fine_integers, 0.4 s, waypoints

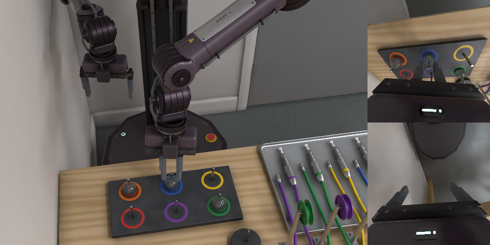R 284 -118 41, 0 0 -100, 0 100 0, 110. L 568 74 58, 26 0 -97, 0 100 0, 24. Camera 1213 136 947, -67 -3 -74, -5 100 0
28369,-11819,4080,-1,-31395,13,11000,56768,7444,5849,-42,28791,4,2381

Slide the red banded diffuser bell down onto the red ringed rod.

28348,-11789,4078,1,-31402,19,11000,57051,6043,9910,-43,28787,-13,2981
